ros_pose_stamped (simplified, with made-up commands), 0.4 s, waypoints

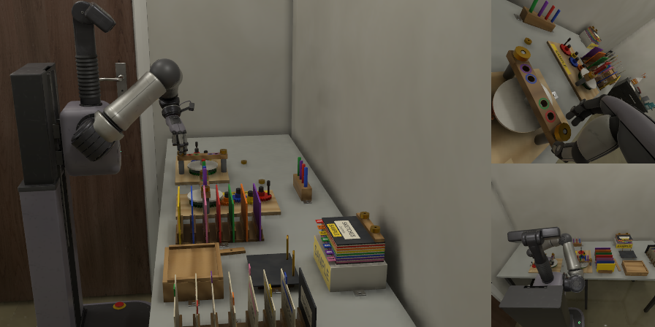R 320 93 98, -1 0 -100, 24 -97 -1, 36, tips 13 15 104, 20 64 105, 5 64 105, -8 34 55. Base. Camera 295 -1843 655, 12 95 -30, 99 -13 -1
pose: {position: {x: 0.3203, y: 0.0926, z: 0.0979}, orientation: {x: -0.993, y: -0.118, z: 0.002, w: 0.003}}
gripper: {position: 0.0360}
thumb: {thumb_x: 0.0133, thumb_y: 0.0153, thumb_z: 0.1044}
index: {index_x: 0.0202, index_y: 0.0639, index_z: 0.1054}
middle: {middle_x: 0.0049, middle_y: 0.0638, middle_z: 0.1048}
ring: {ring_x: -0.0084, ring_y: 0.0338, ring_z: 0.0553}
base: {forward: 0.0000, left: 0.0000, turn_left: 0.000}

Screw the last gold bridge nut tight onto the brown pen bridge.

pose: {position: {x: 0.3207, y: 0.0924, z: 0.0925}, orientation: {x: -0.994, y: -0.109, z: -0.001, w: -0.001}}
gripper: {position: 0.0266}
thumb: {thumb_x: 0.0122, thumb_y: 0.0193, thumb_z: 0.1044}
index: {index_x: 0.0202, index_y: 0.0589, index_z: 0.1054}
middle: {middle_x: 0.0049, middle_y: 0.0598, middle_z: 0.1049}
ring: {ring_x: -0.0083, ring_y: 0.0334, ring_z: 0.0548}
base: {forward: 0.0000, left: -0.0001, turn_left: 0.000}
